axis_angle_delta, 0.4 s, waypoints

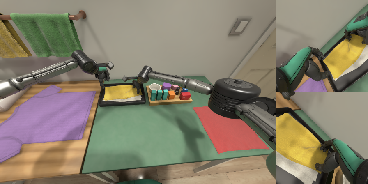R 665 -49 802, 0 1 -100, 98 18 0, 51, tips 15 13 124, 24 79 125, 6 80 125, -10 40 66, -21 39 60. L 635 144 896, 0 1 -100, -99 16 1, 52, tips 15 -14 124, 24 -80 125, 7 -81 125, -10 -41 66, -21 -39 60. Base. Head -5 36. Camera 149 -8 1281, 71 -7 -70, -9 -100 1

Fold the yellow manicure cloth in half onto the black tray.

right position: 0.1 -0.1 -0.3; rotation: 0.12 0.96 0.24 0.1; gripper: 0.9; thumb: 0.1 2.7 -0.4; index: -0.1 -1.4 -0.2; middle: 0.0 -1.5 -0.3; ring: 0.0 0.0 -0.5; little: 0.1 0.1 -0.4
left position: 0.1 0.0 0.0; gripper: 5.2; thumb: 0.0 0.0 0.0; index: 0.0 0.0 0.0; middle: 0.0 0.0 0.0; ring: 0.0 0.0 0.0; little: 0.0 0.0 0.0
base: 0.0 0.0 0.0
head: 0.0 -0.1
